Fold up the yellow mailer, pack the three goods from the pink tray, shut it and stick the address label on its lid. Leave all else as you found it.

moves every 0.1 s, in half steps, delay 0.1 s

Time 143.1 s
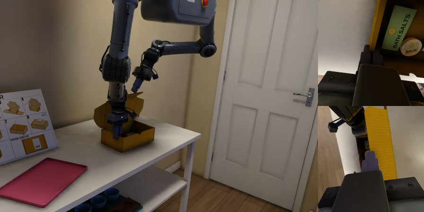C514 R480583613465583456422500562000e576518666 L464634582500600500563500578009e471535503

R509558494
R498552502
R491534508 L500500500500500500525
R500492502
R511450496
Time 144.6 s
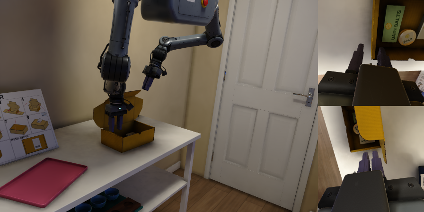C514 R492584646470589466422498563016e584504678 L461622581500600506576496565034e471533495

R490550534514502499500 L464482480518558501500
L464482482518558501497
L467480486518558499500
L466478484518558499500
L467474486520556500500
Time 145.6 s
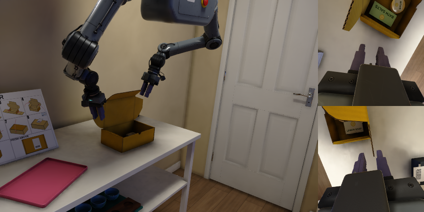C514 R491594655470592476423492563026e582507676 L442604575519592534591496459028e443519481

L475454550509530515500
L481494550491518518500
L491506536490508512500
hold
hold
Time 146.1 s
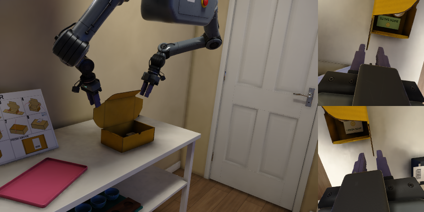C514 R491594655470592476423492563026e582507676 L436594587517592535577509437028e435520490

hold
R491518498498500498500 L501518508497500496497
R484536493495500495497 L503536516495500495496
R482540489495500493500 L502540520497500494500
R484538491497500494500 L503536516497500494500
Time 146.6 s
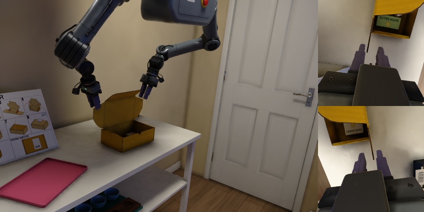C514 R489599654473592473422495563026e577511675 L436600589520593532578505437026e435522495

R491524496 L502522510497500496494
hold
R502500502500500500494 L500502500500500500494
hold
R500500500500500500494 L500500498500500500496
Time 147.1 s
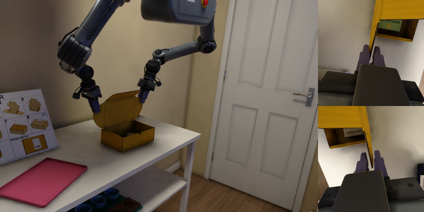C514 R487604653474593472422497563017e575513674 L437604591522592531578503437012e435523498

hold
R500500500500500500497 L500500500500500500497
hold
R500500500500500500497
hold
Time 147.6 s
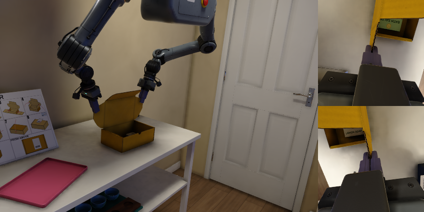C514 R487604653474593472422497563002e575513674 L437604591522592531578503437002e435523498

hold
R502500498500504500500 L502500500500496500504
R507500493500524500500 L509500494500476500500
R513500485498544500500 L517500491500456500500
R516502479498554500500 L524502489500446500500
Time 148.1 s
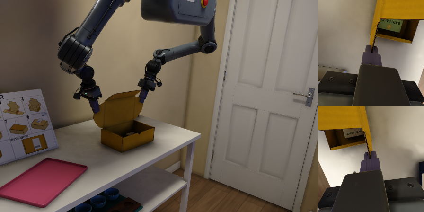C514 R487604652472593474428497569002e577513673 L437604591520592533582503443002e437523495

R512502477498556500500 L523502492500444500500
R510500476498556500500 L524500496500444498500
R508500476498554500500 L524500498500444498500
R503502475498554502500 L526502499502444500500
R501502475498556502500 L527502501502446500500
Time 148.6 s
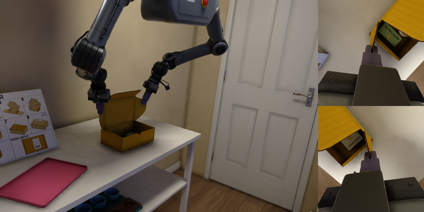C514 R491604647462592491472498596002e589514664 L443604588501592539600502492002e452524484

R501502473498556500500 L525500505500446498500
R499502474498554500500 L524500510502446498500
R497502474498554502500 L524502510502446500500
R495502472501554504500 L526502509504446501500
R493504473501554506500 L525504512506446501500
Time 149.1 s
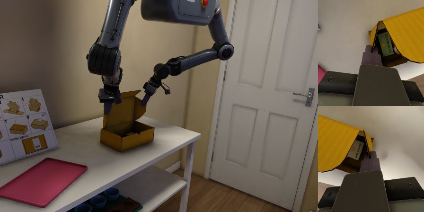C514 R491604640461592511525499597002e595519651 L450604589481591536590502544002e464527484

R495506472502552510500 L525504512509448502500
R501512471505544517500 L528510507514456510500
R507518472512534522500 L528516499519466517500
R516522475517518525500e493514463 L527520491523482522500
R520524478519504527500 L524522485523494524500
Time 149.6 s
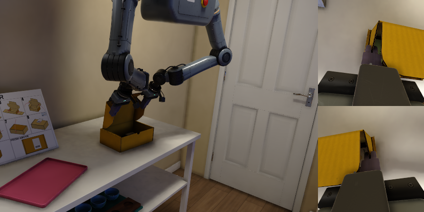C514 R491606633459585534565500576002e589527637 L456606591458585533561500579002e474532494

R521526482521500527500 L522524486521500525500
R519528482521500527500 L519526484521500525500
R517530484521500527500 L517526484521500527500e524504518
R518530486521500527500 L518528488521500527500
R516532489521500527500 L515530491521500525500
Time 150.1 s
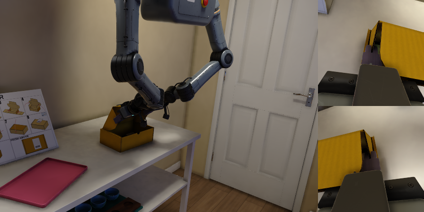C514 R496613629440562551566502575002e589529627 L462613587438562548560498580002e482532495

R512530488519500523500 L512526490519500523500
R508518490511500514500 L507516495511500514500
R503508495 L504504499
hold
hold
